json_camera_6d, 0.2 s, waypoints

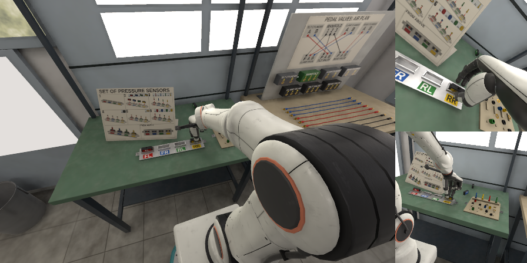R -14 33 799, -1 70 71, -19 -70 69, 28, tips 21 42 177, 34 91 178, 9 91 178, -14 57 92, -30 56 84. Base. Camera 1492, 0 -72 -70
{"arm": {"position": [-0.014, 0.033, 0.799], "rotation": [-0.982, 0.128, -0.141, -0.190, -0.703, 0.685], "gripper": 0.028, "thumb": [0.021, 0.042, 0.177], "index": [0.034, 0.091, 0.178], "middle": [0.009, 0.091, 0.178], "ring": [-0.014, 0.057, 0.092], "little": [-0.030, 0.056, 0.084]}, "base": [0.000, 0.000, 0.000]}

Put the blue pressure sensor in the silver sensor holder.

{"arm": {"position": [-0.011, 0.004, 0.792], "rotation": [-0.986, 0.110, -0.122, -0.164, -0.706, 0.689], "gripper": 0.056, "thumb": [0.021, 0.025, 0.177], "index": [0.034, 0.108, 0.178], "middle": [0.009, 0.107, 0.178], "ring": [-0.014, 0.057, 0.094], "little": [-0.030, 0.056, 0.084]}, "base": [0.000, 0.000, 0.000]}
